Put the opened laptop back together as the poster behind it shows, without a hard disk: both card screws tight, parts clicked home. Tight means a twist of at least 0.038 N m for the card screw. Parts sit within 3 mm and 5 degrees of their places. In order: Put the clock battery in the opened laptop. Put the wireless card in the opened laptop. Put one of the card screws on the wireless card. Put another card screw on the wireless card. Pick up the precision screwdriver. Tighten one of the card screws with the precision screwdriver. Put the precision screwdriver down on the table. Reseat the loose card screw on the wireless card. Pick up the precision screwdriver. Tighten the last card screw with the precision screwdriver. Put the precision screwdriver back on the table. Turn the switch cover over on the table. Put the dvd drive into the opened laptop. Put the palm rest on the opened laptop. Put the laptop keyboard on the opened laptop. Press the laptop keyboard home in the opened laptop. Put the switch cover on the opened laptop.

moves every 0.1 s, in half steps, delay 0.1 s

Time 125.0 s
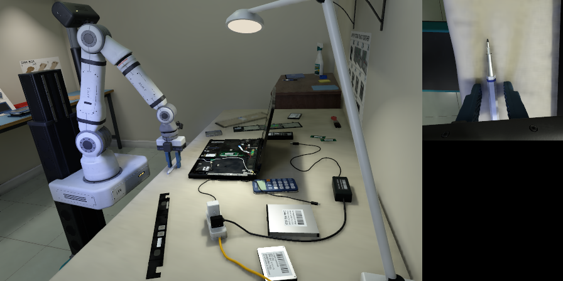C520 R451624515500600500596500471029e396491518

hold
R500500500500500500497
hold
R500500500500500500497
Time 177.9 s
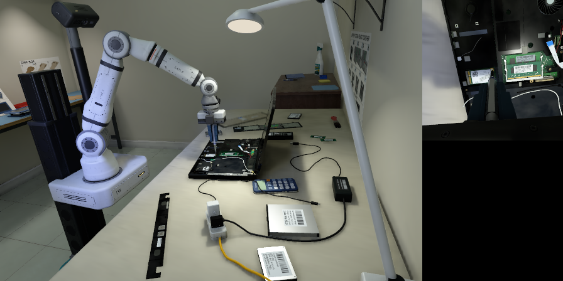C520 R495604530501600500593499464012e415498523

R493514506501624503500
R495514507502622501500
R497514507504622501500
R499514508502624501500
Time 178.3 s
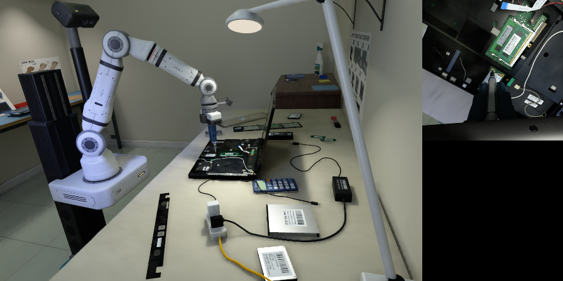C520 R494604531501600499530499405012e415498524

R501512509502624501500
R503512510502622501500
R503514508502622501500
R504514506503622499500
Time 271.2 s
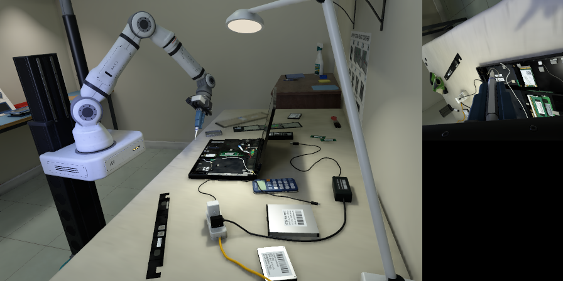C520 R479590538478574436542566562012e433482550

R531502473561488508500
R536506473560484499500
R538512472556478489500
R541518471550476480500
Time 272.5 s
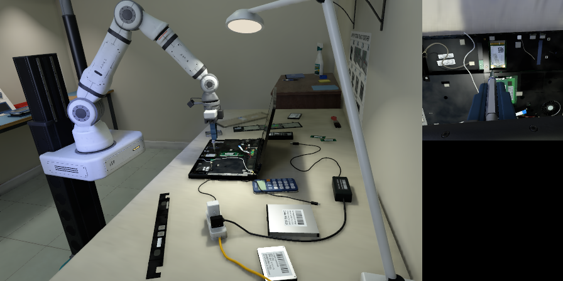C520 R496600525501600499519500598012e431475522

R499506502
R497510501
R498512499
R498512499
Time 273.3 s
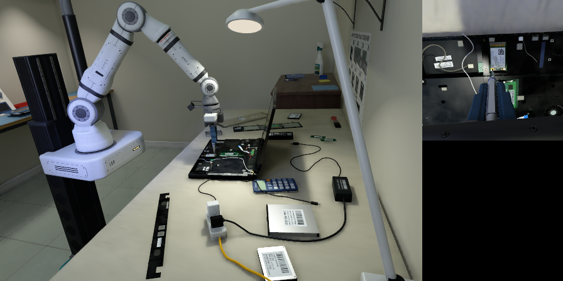C520 R495604525500600499519501598012e433476523

hold
R500508500
R500512500502508501500
R499512497502550501500
R498512495500594500500
R495512496500616500500
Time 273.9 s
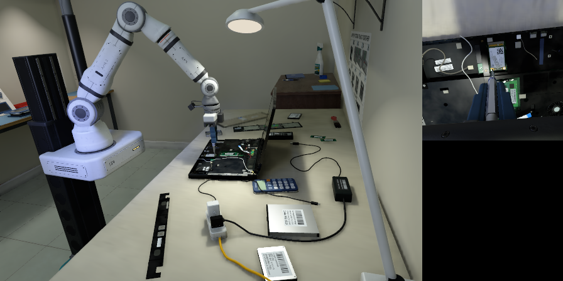C520 R495604525500600500533500594012e433476522

R495512496500622500500
R494512498500622500500
R492512499500622500500
R493512502500622500500
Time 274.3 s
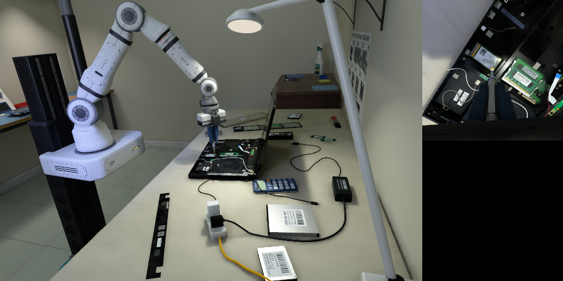C520 R494604524500600500593500536012e432476522

R492512503502622501500
R492512503502622501500
R493512506502624501500
R495512507502622501500
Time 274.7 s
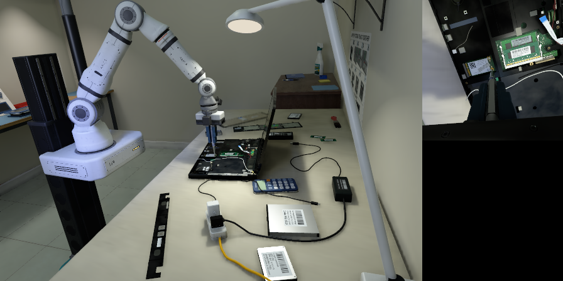C520 R493604524501600499587499450012e432475522

R497512507502622501500
R497512507504622501500
R499512508504622501500
R501512509502622501500
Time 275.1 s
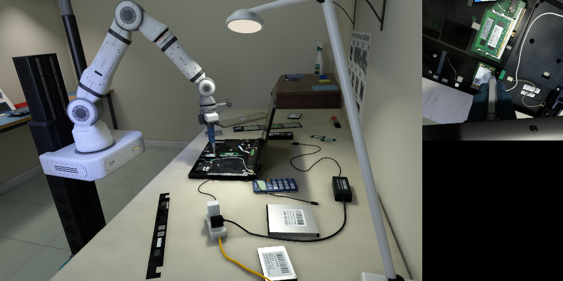C520 R492604525501600499515499401012e431475523

R503512510503622499500
R503512508503622499500
R504512506503622499500
R507512505503622499500
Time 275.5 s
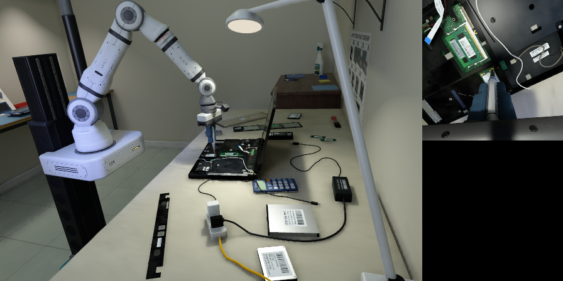C520 R493604527501600499432499426012e432475523

R507512503503622499500
R506512502503622499500
R506512500503622499500
R507512498503622499500
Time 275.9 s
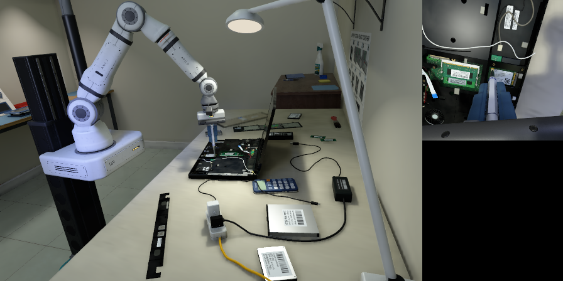C520 R494604527500600499400500507012e432476523

R505512498503622499500
R503512497501622498500
R503512497501614498500
R503512497501574498500
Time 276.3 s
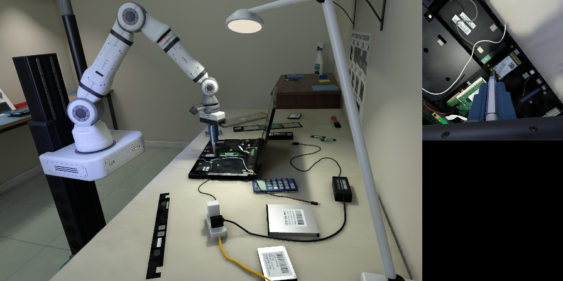C520 R495604526500600499443501582012e433476523

hold
R500512500500506500500
hold
hold
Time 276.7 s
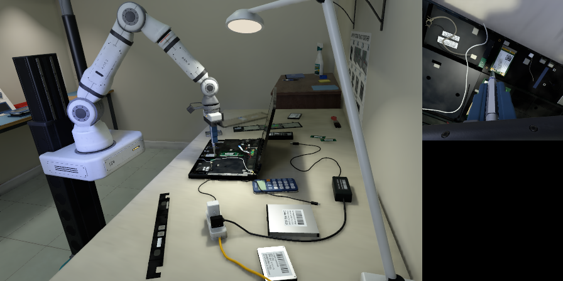C520 R495604526500600499472501596012e433476523

R500504500
R500498500502492501500
R499496502500450500500
R498496506501406498500
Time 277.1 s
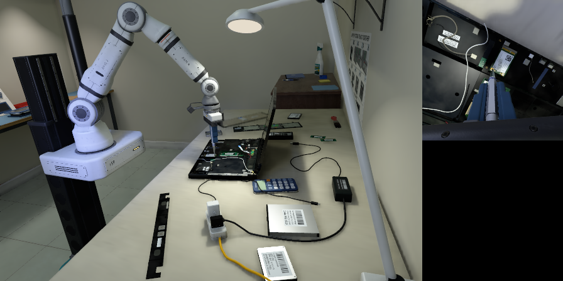C520 R495604526500600500466500594012e433476523

R495498507500384500500
R496500505500380500500
R495500502500380500500
R493500502500380500500
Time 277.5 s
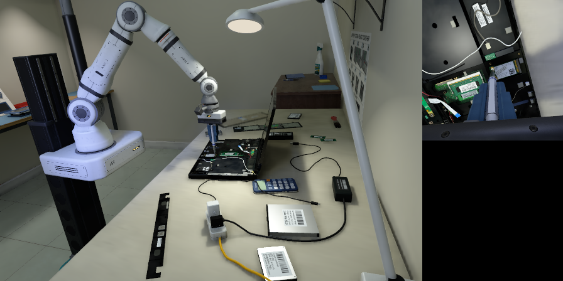C520 R494603527501600500403501526012e432476523

R493500502499380502500
R494500500499380502500
R494500498500380500500
R495500496500380500500
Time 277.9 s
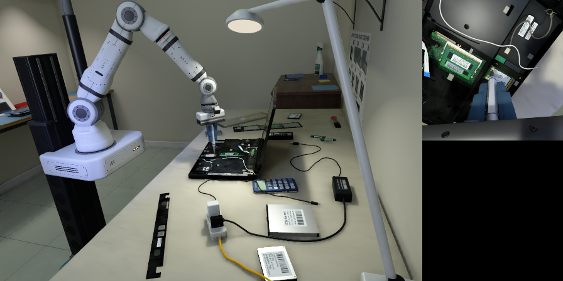C520 R493603527500600500419500441012e431475523

R496500494498380499500
R496500494498380499500
R498498495500378500500
R500498494500378500500
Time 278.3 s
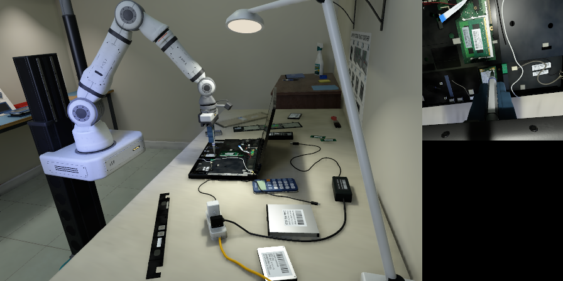C520 R492603526500600500484500401012e431475523

R500500494500380500500
R500500494498380499500
R502500494498380499500
R506500496498380499500
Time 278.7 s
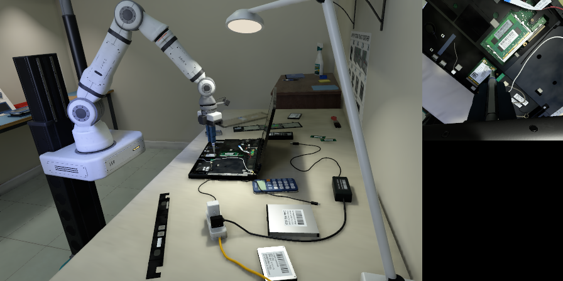C520 R493603525501600500575499433012e431475522

R505500498500378500500
R505500498500378500500
R506500500498380499500
R506500500498380499500
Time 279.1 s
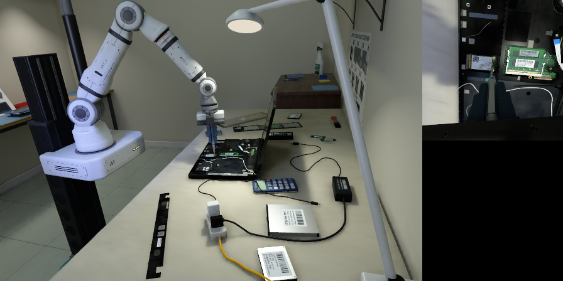C520 R494603524501600500599499517012e432475522

R506498502500380500500
R505498504500380500500
R504500506498378499500
R502500505498386499500
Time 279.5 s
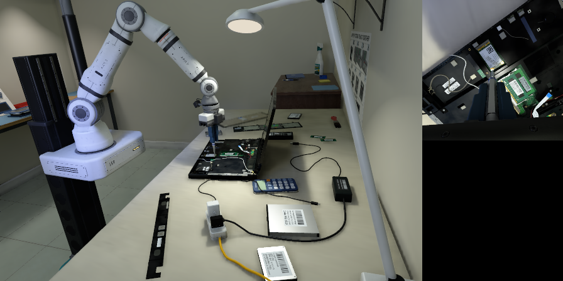C520 R495603525500600500558500581012e432476522

R501500503500430500500
R500502500500474500500
R500508500
R500512500500508500500
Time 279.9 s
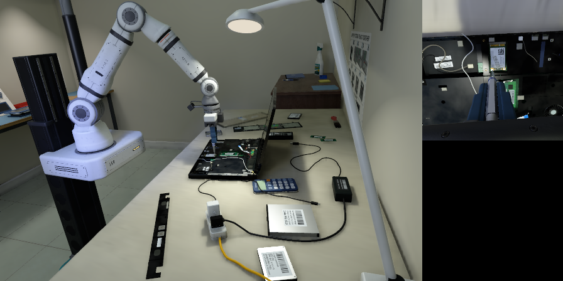C520 R495604525501600500519500598012e433476522

R499512497502550501500
R498514495502594501500
R495514496502618501500
R494512498500622500500
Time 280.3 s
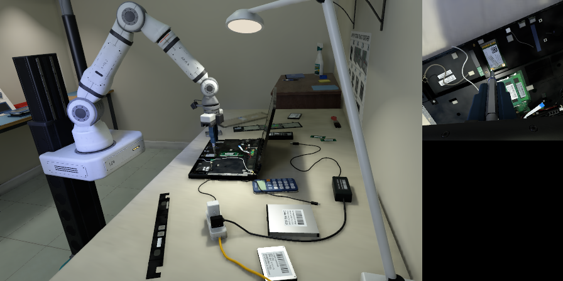C520 R495604525500600500560500580012e433476522

R494514498500624500500
R492514499502624501500
R493514502502622501500
R492514503502622501500
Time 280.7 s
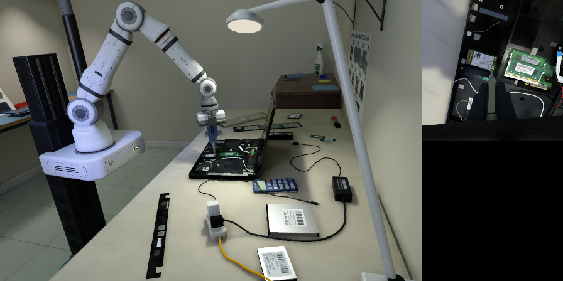C520 R494604524501600500600499503012e432476522

R493512506502624501500
R493512506502624501500
R495512507502622501500
R497512507504622501500
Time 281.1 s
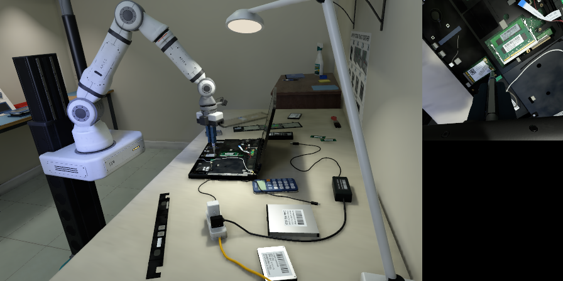C520 R493604525501600499565498424012e431475522

R499512508504622501500
R499514508502624501500
R501514509503624499500
R502512507503622499500
